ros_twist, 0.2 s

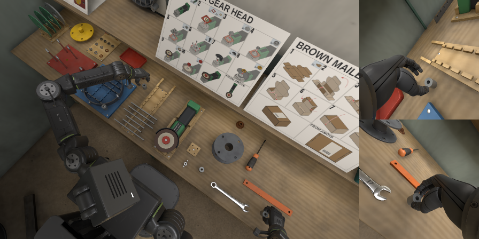R 330 -552 59, 0 0 -100, 100 8 0, 17, tips 13 23 105, 20 54 105, 5 52 105, -8 36 47, -18 35 42. L 552 322 64, 0 1 -100, -94 35 0, 38, tips 13 -14 105, 20 -64 106, 5 -65 106, -9 -34 55, -18 -33 50. Base. Camera 190 -158 1013, 29 18 -94, 57 -82 2

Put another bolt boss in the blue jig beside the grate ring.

right_twist: {linear: {x: 0.000, y: 0.000, z: 0.000}, angular: {x: 0.00, y: 0.00, z: 0.00}}
right_gripper: {position: 0.002}
right_thumb: {thumb_x: 0.000, thumb_y: 0.000, thumb_z: 0.000}
right_index: {index_x: 0.000, index_y: 0.000, index_z: 0.000}
right_middle: {middle_x: 0.000, middle_y: 0.000, middle_z: 0.000}
right_ring: {ring_x: 0.000, ring_y: 0.000, ring_z: 0.000}
right_little: {little_x: 0.000, little_y: 0.000, little_z: 0.000}
left_twist: {linear: {x: 0.000, y: 0.002, z: -0.046}, angular: {x: 0.00, y: 0.00, z: 0.00}}
left_gripper: {position: 0.038}
left_thumb: {thumb_x: 0.000, thumb_y: 0.000, thumb_z: 0.000}
left_index: {index_x: 0.000, index_y: 0.000, index_z: 0.000}
left_middle: {middle_x: 0.000, middle_y: 0.000, middle_z: 0.000}
left_ring: {ring_x: 0.000, ring_y: 0.000, ring_z: 0.000}
left_little: {little_x: 0.000, little_y: 0.000, little_z: 0.000}
cmd_vel: {linear: {x: 0.000, y: 0.000}, angular: {z: 0.00}}
